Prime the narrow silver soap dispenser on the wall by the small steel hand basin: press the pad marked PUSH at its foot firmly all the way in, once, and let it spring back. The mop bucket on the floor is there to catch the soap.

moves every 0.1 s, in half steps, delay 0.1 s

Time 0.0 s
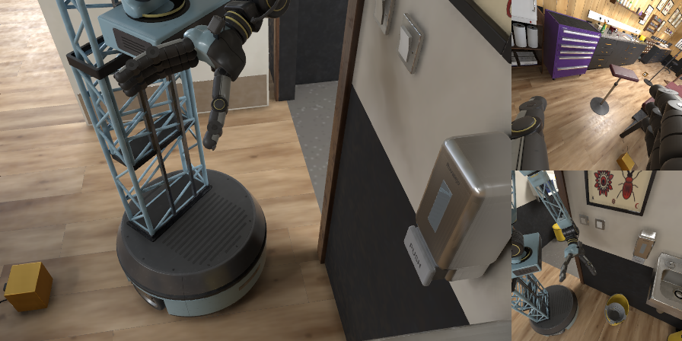C546 R458624405441539429420465549152t500408676i530590678m500590678r470590678e475490491

hold
Rt500509504i500495502m500495502r500495502
Rt500540512i500476509m500476509r500476509
Rt500581510i500449512m500449512r500449512
Rt500611490i500436509m500436509r500436509
Rt500601474i500444502m500444502r500444502
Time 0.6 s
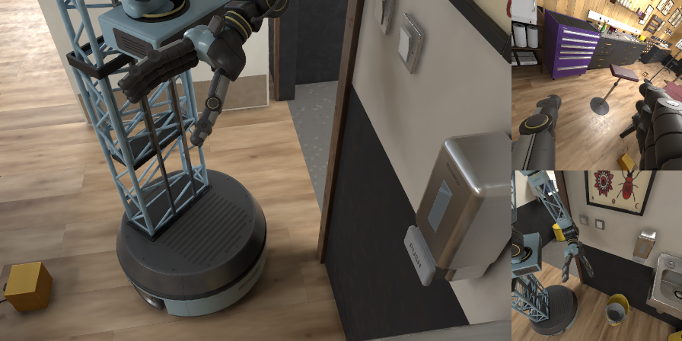C546 R458624405441539429420465549074t500458689i530556689m500556689r470556689e475490491

Ri500466498m500466498r500466498
Ri500489499m500494499r500489499
Rt500519488i500499499m500490499r500499499
Rt500510493i500495490m500474488r500495490
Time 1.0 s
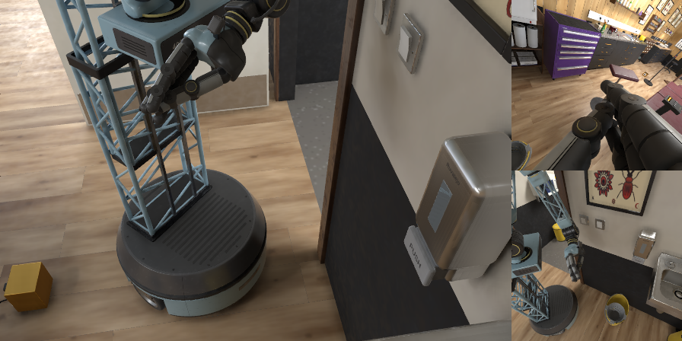C546 R458624405441539429420465549000t500521676i530515690m500537692r470515690e475490491

Rt500493498i500492470m500471469r500492470
Rt500485499i500500451m500479448r500500451
Rt500479501i500507459m500479450r500507459
Rt500477506i500511475m500479459r500511475
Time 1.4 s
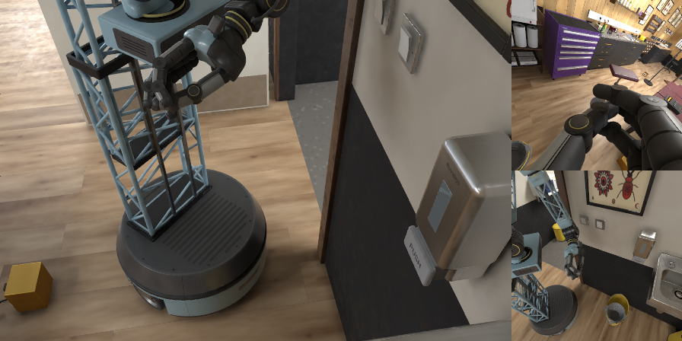C546 R458624405441539429420465549000t500519669i530505648m500536668r470505648e475490491

Rt500492500i500505491m500491481r500505491
Rt500492501i500504496m500501496r500504496
Rt500495501m500500497
R511502488502502497500t500496502
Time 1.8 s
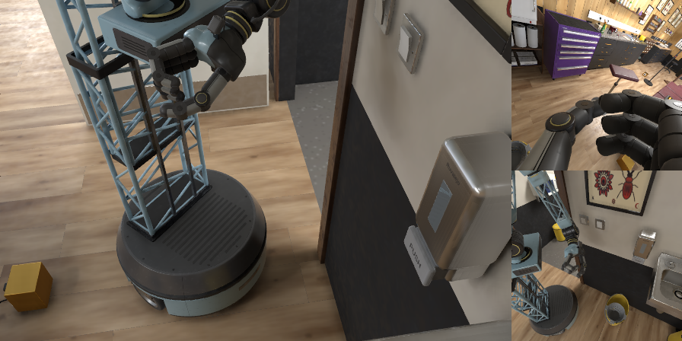C546 R458624405441539429420465549000t500501674i530513633m500517636r470513633e475490491

R526506470503504492500t500499501
R548510446506504485500m500499499
R564514425510506478500m500499499
R573518417513504470500m500499499
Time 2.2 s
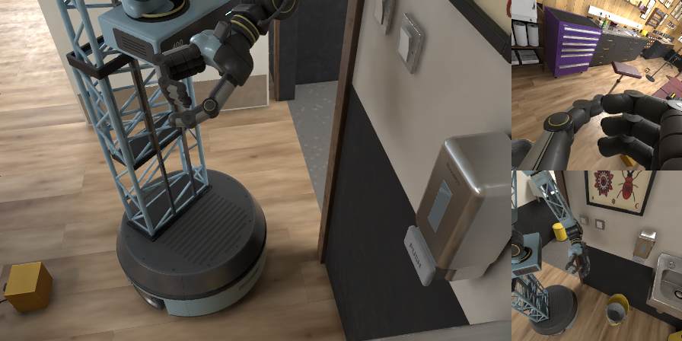C546 R463625400441543432419469550000t500499675i530514632m500516634r470514632e476491489

R574520415514500466500t500501501
R568520423514496463500m500499499
R561520433513494460500
R556520441511492459500t500501500
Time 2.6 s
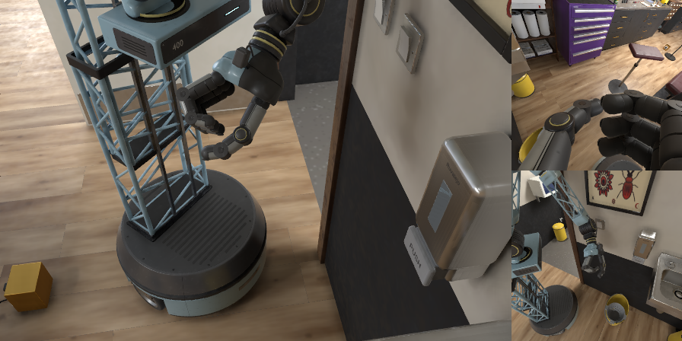C546 R478630383451561438415482549000t500499676i530514632m500515633r470514632e477493483

R551520448510490461500
R548520456510488461500
R544520462509486460500
R539518466509486460500
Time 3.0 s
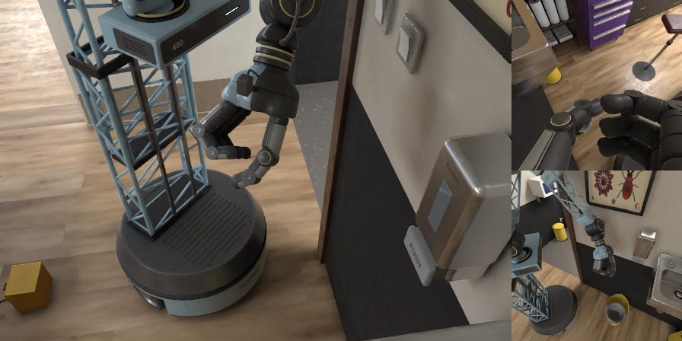C546 R490635372473576441410502544000t500500676i530514632m500515632r470514632e473493478

R535520471508486461500
R533520474508486461500
R531520480508486461500
R524516483507486466500
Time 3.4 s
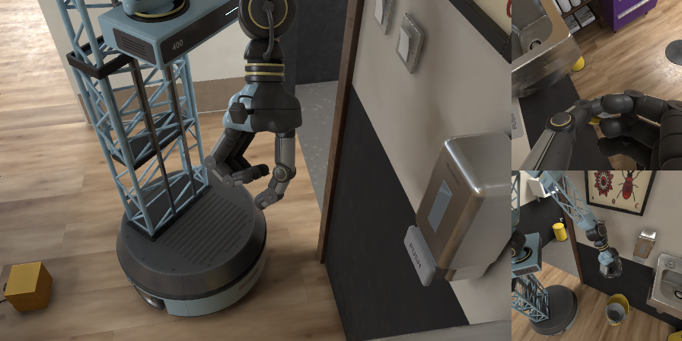C546 R499640365502583445411526536000t500500676i530514632m500515632r470514632e467494471

R521514488505488469500
R520512489505488472500
R520514492506488470500e455510459
R521516488505486465500e458514451
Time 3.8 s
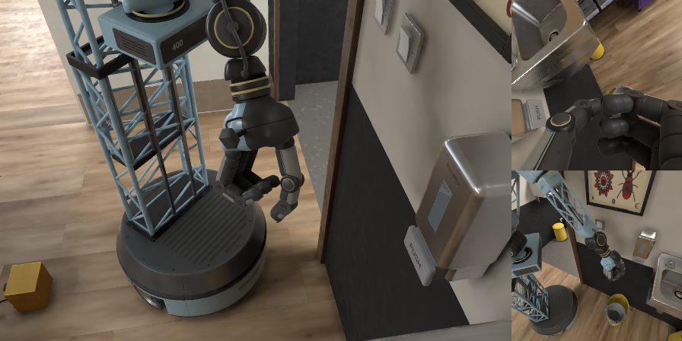C546 R504642363521583448414541531000t500500676i530514632m500515632r470514632e462495466

R521520491508486461500e468520448
R523518492505486462500e473524447
R522518496506484460500e476528444
R521518495506484460500e476534440
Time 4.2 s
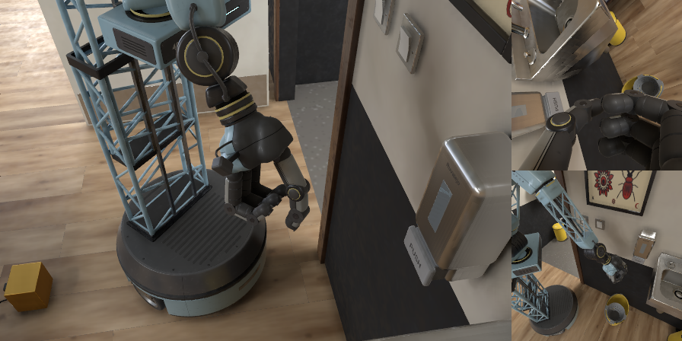C546 R510646360548575455426562525000t500500676i530514632m500515632r470514632e454500454

R521518495508486461500e474538436
R519518497506486463500
R518516498505486462500
R517518500505486462500
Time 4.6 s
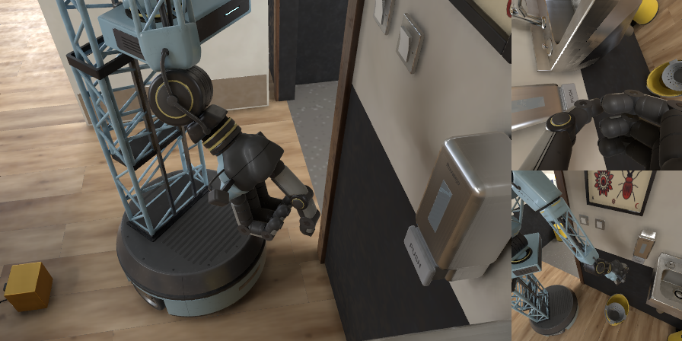C546 R515648359570562464442579522000t500500676i530514632m500515632r470514632e449508441

R518518503504486459500
R518516503504486459500
R518516503504486459500
R516516501505486462500
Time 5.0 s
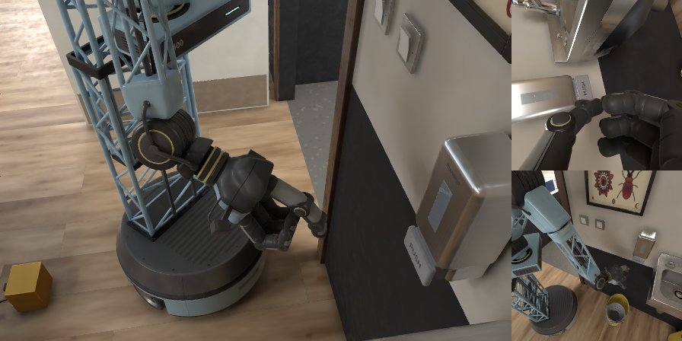C546 R519651359587541473464591521000t500500676i530514632m500515632r470514632e443521426

R517516504504488463500
R515514503502490465500
R513512506502490470500
R509508504502492477500
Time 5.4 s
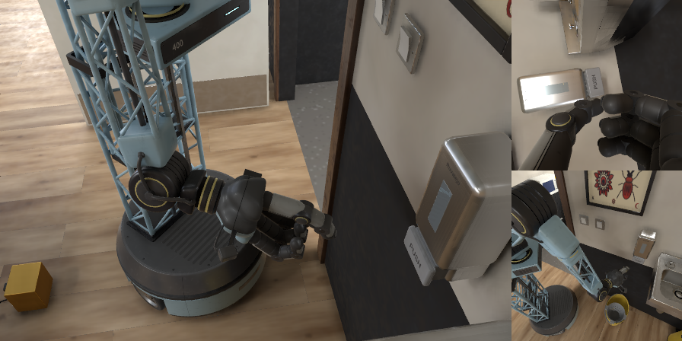C546 R523653360596519481485597521000t500500676i530514632m500515632r470514632e439535414

R506504502500496486500
R503502502500498493500
hold
hold
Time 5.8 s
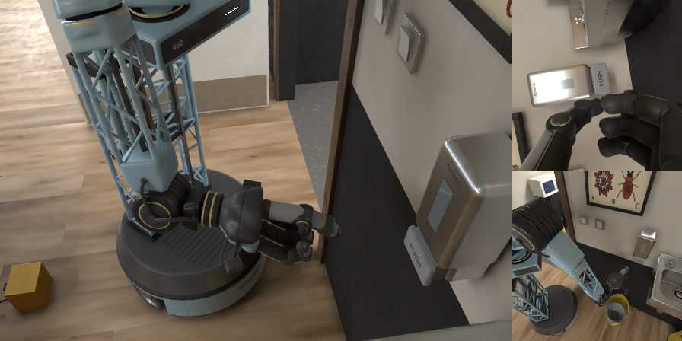C546 R524654360598510484493598521000t500500676i530514632m500515632r470514632e437540411

hold
R521506491
R545512481e516520487
R571520472
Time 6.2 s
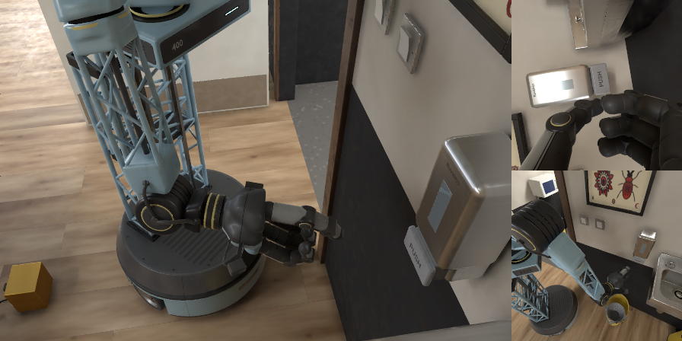C546 R527655359598510484494598521000t500500676i530514632m500515632r470514632e438540411

R579522470
R583520473
R579516477
R568512484
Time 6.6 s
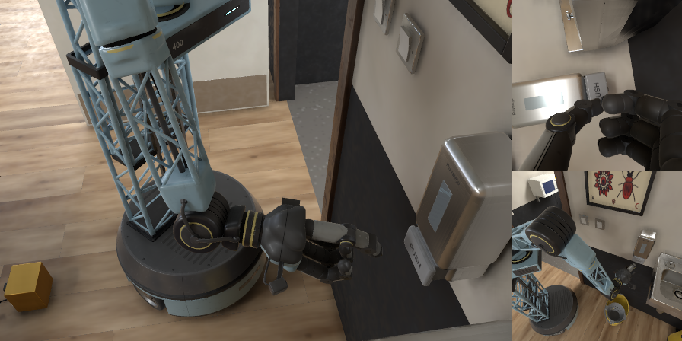C546 R545659353598510484494598521000t500500676i530514632m500515632r470514632e448549407

R554508489
R543504498
R532502503
R528498505e509502501
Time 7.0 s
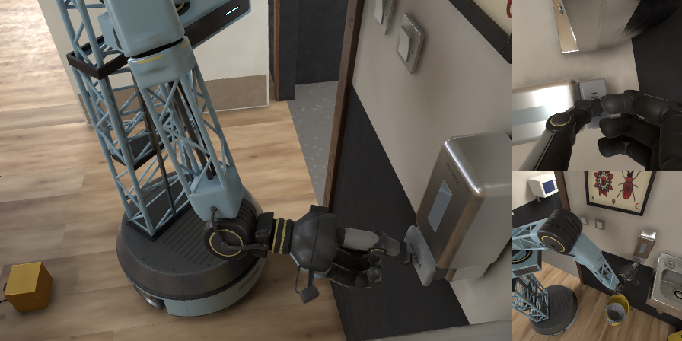C546 R553661352598510484493598521000t500500676i530514632m500515632r470514632e452551406

R528498505
R533500506
R537500506
R534502507t500498502
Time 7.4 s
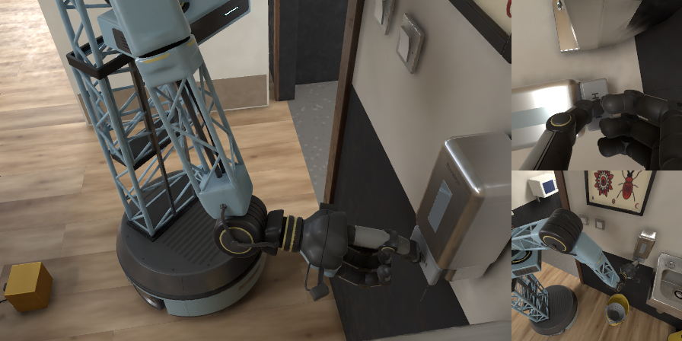C546 R557660352598510483493598521000t500503674i530514632m500515632r470514632e454552406

R533502509
R533504509
Rt500495504
R532506510t500494505
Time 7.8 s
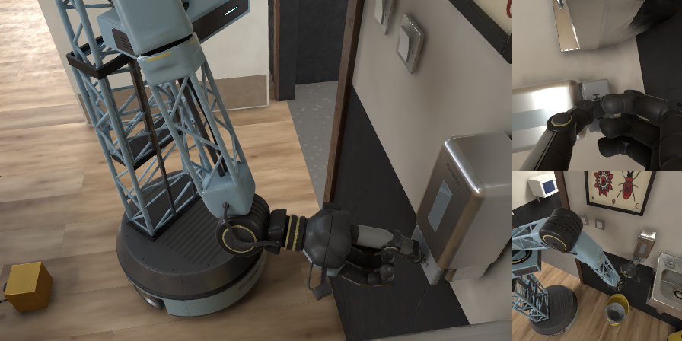C546 R558660352598510483493598521000t500505672i530514632m500515632r470514632e455551407

Rt500493505
Rt500492506
R525506510
R508506506t500491507
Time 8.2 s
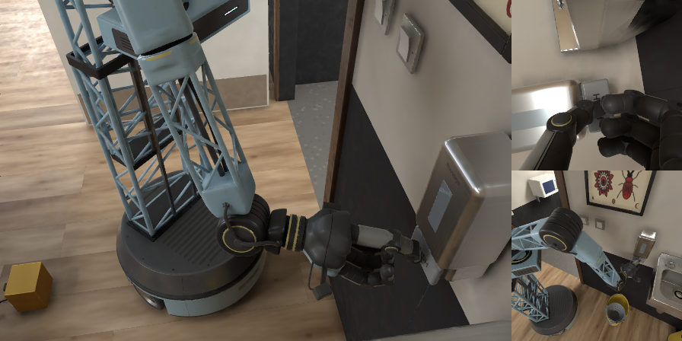C546 R558660352598511483493598521000t500504673i530514632m500515632r470514632e455551407

R487504505t500490507
R462500502501500498500t500490507
R437496502t500490506
R414494504e448484500
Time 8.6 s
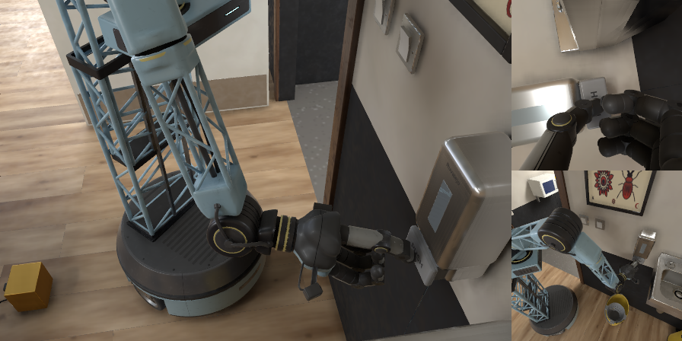C546 R553660352598511484493597521000t500498678i530514632m500515632r470514632e453551407

R399494505t500501499
R397492508t500506496
R413492510
R435494508t500504497
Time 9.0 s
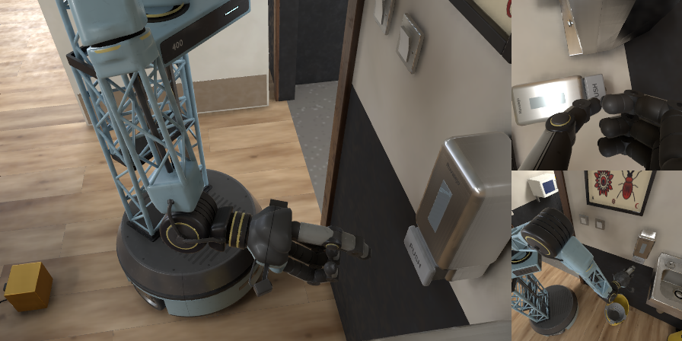C546 R531659354598510483494597522000t500498677i530514632m500515632r470514632e441546408

R461498507
R483498503
hold
hold
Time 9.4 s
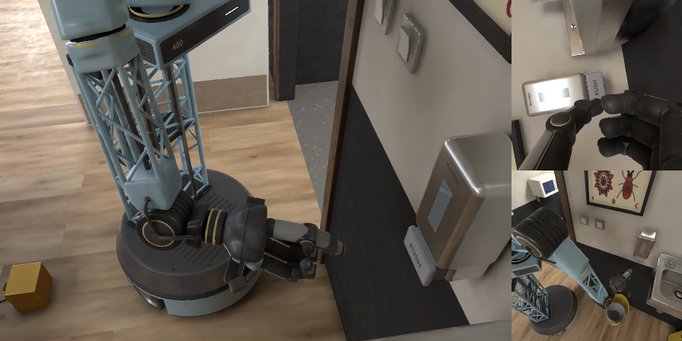C546 R526658354598510483494597522000t500500676i530514632m500515632r470514632e438545408

hold
hold
hold
hold
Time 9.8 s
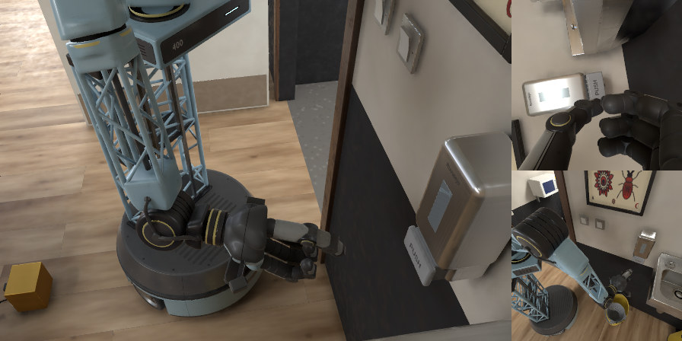C546 R526658354598510483494597522000t500500676i530514632m500515632r470514632e438545408

hold
hold
hold
hold
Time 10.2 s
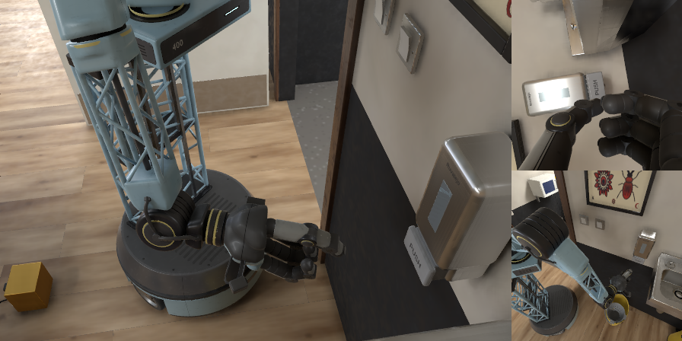C546 R526658354598510483494597522000t500500676i530514632m500515632r470514632e438545408

hold
hold
hold
hold
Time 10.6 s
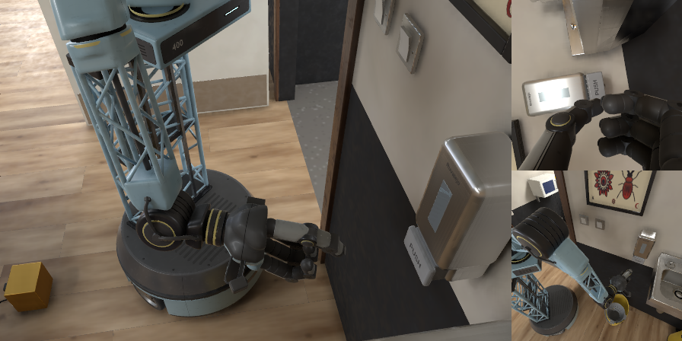C546 R526658354598510483494597522000t500500676i530514632m500515632r470514632e438545408

hold
hold
hold
hold
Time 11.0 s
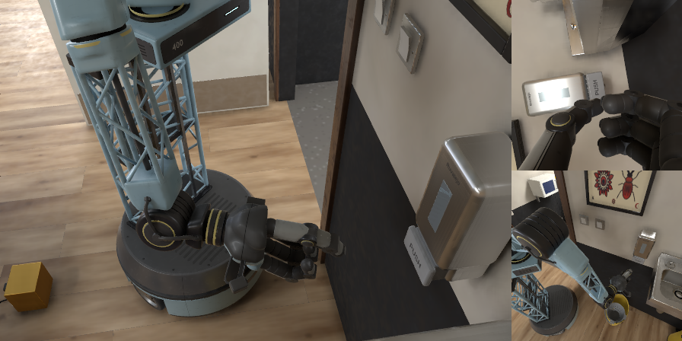C546 R526658354598510483494597522000t500500676i530514632m500515632r470514632e438545408

done
